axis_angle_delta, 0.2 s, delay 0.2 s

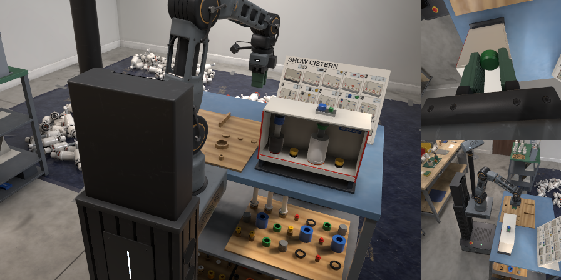R 418 -122 286, 0 1 -100, 100 -4 0, 23. Base. Camera -730 -365 701, 83 29 -48, 35 -94 3

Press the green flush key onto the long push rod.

position: -1.0 -10.1 0.9; rotation: -0.97 0.23 0.05 0.3; gripper: 1.3
base: 0.0 0.0 0.0
